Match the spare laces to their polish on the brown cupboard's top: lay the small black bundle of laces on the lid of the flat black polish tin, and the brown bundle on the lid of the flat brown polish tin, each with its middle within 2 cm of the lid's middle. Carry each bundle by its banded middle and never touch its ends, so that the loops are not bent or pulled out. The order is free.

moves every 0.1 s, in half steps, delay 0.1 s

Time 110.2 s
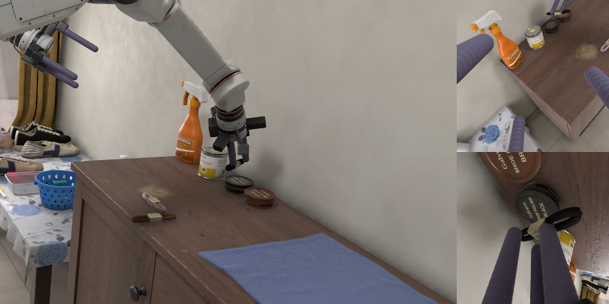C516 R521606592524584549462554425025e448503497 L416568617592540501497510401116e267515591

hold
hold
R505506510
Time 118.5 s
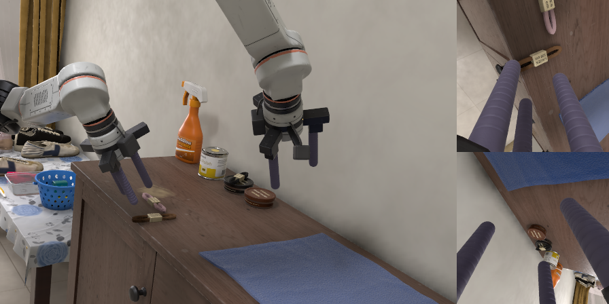C516 R538580509524584549462554425086e461466430 L468612528544586525575449542045e379589582

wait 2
R496496504 L496496502
R496496506
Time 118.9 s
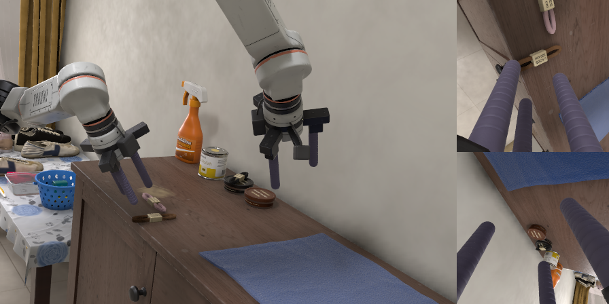C516 R538580509524584549462554425086e461466430 L468611528545586525575449541045e379589582

hold
L498496500
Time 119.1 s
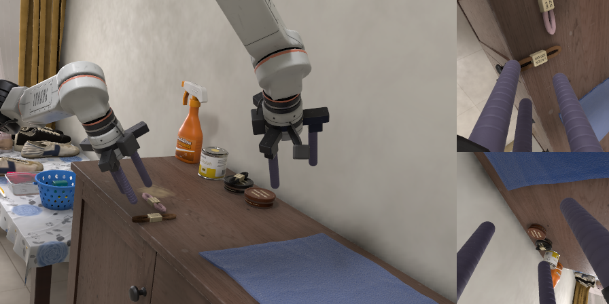C516 R538580509524584549462554425086e461466430 L468611528545586525575449541045e379589582

hold
L498498500
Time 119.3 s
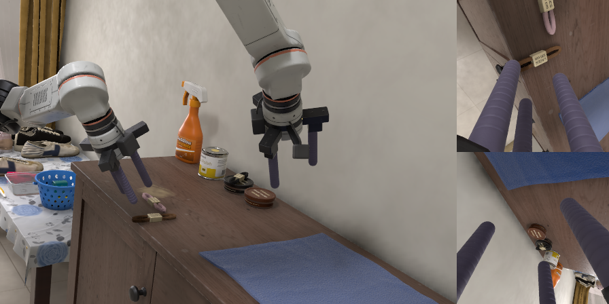C516 R538580509524584549462554425086e461466430 L468611528545586525575449541045e379589582

L511508509
L531520518
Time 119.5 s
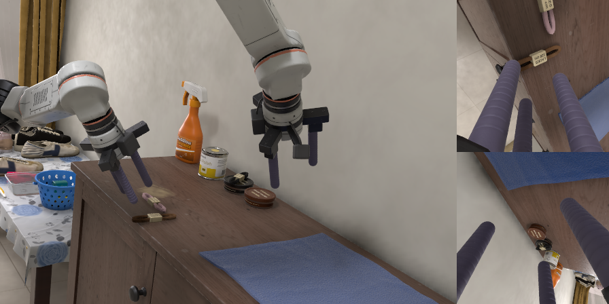C516 R538580509524584549462554425086e461466430 L468611528545586525575449541045e379589581

L542534525498500500500
L548542527e488536471
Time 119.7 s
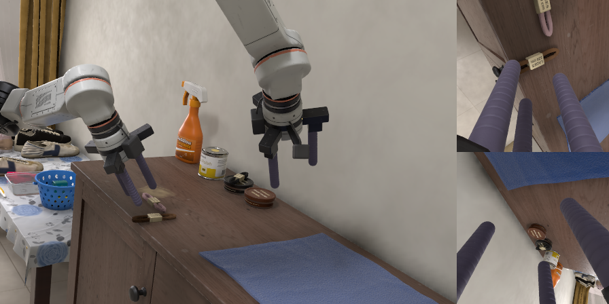C516 R538580509524584549462554425086e461466430 L473614530544586525575449542045e378592579

L539540523
L523532514500502498500
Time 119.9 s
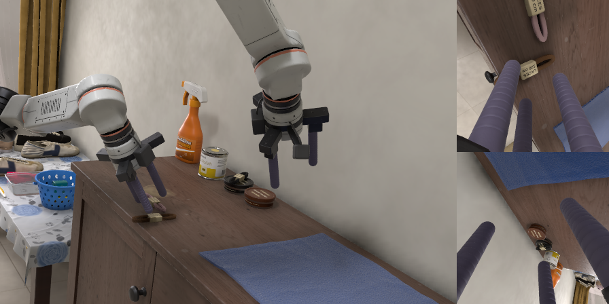C516 R538580509524584549462554425086e461466430 L478619533544586525576450542045e377595576

L510522507
L504516504500500498476
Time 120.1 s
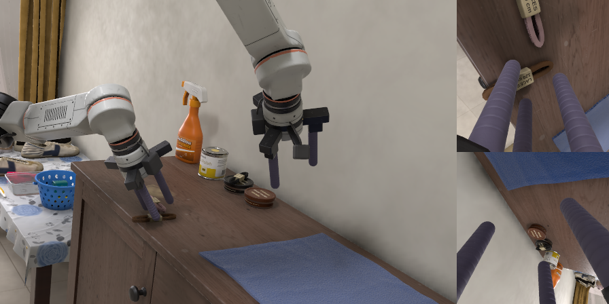C516 R538580509524584549462554425086e461466430 L480623534544586524576449541045e376597575

L502508502
L500504502
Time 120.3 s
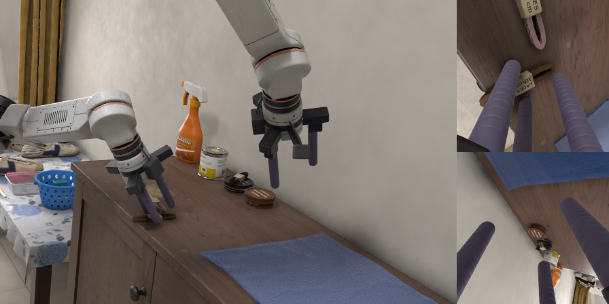C516 R538580509524584549462554425086e461466430 L481625535545586524575449542043e376597575

hold
hold
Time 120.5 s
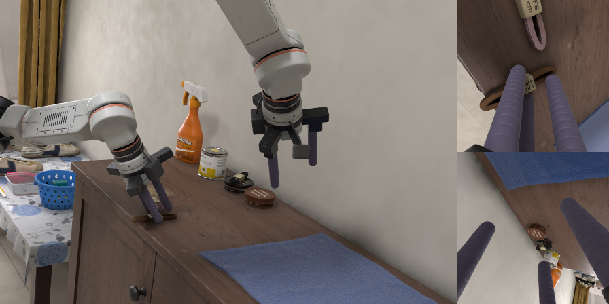C516 R538580509524584549462554425086e461466430 L481625535545586524575449542026e376597575

hold
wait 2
L500486502500500500506
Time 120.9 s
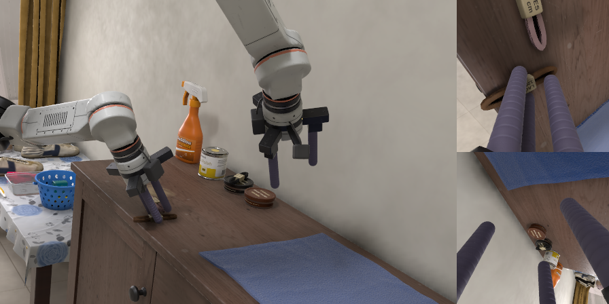C516 R538580509524584549462554425086e461466430 L481625535545586524575449542025e376597575

L504470504
L511450513
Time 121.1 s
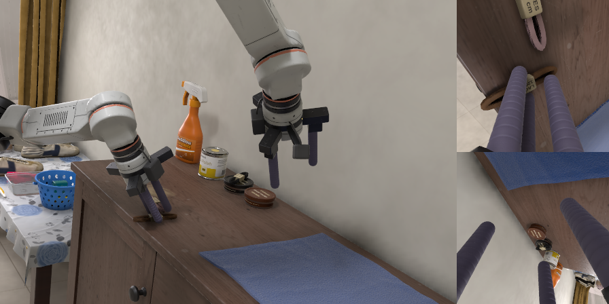C516 R538580509524584549462554425086e461466430 L481623535545586524575449541025e377596575

L522438524
L543436541500500498500
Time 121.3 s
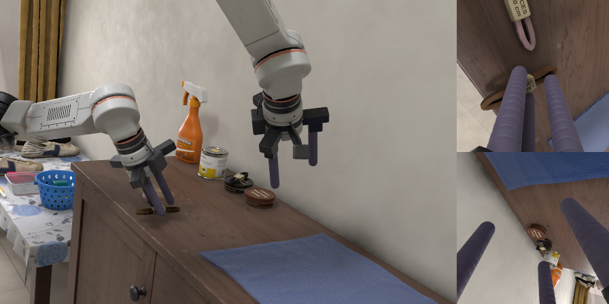C516 R538580509524584549462554425086e461466430 L483617537545586525575449541025e380592577

L559442554
L570452563
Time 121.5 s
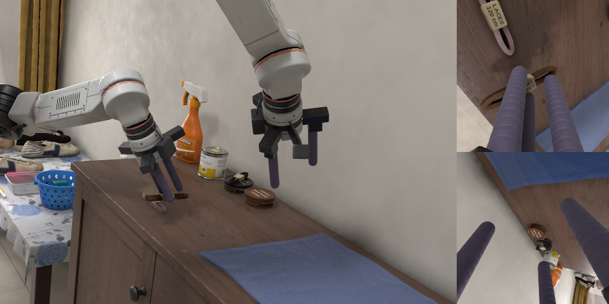C516 R538580509524584549462554425086e461466430 L489611542545586525575449541025e384588578

L576462565502500498500e535476486
L576472567502500496500e533482480
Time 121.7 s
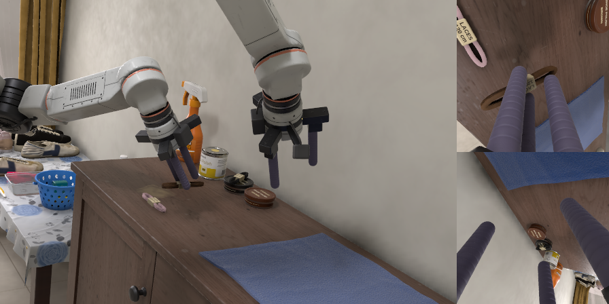C516 R538580509524584549462554425086e461466430 L497606549545586525575449542025e388584577

L578482569e534480478
L580490569e536474476
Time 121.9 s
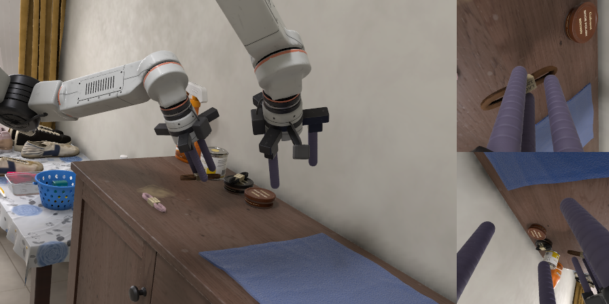C516 R538580509524584549462554425086e460466430 L506604557545586525575448541025e392581575

L578496567502500496500e539462483
L570502559e535458486
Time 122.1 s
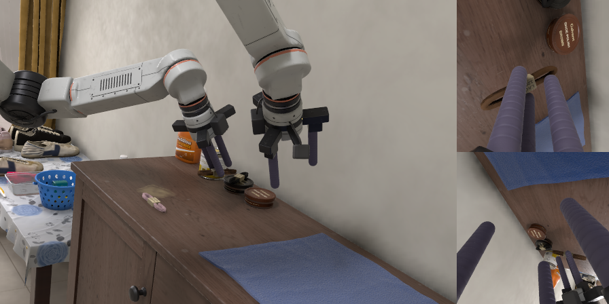C516 R538580509524584549462554425086e460466430 L515603564545586525575448541025e397577573

L559508548e531458488
L544510535e523470485
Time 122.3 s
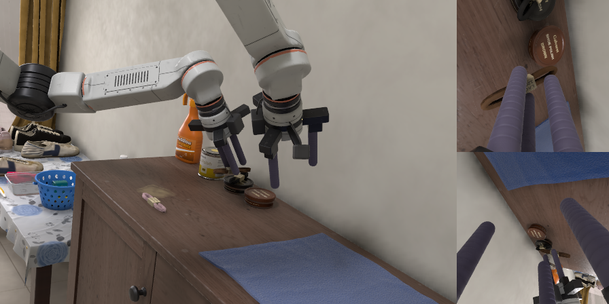C516 R538580509524584549462554425086e460466430 L523604571546585526575448541025e401572571

L528508524500500496500e517482487
L511506511e509492493
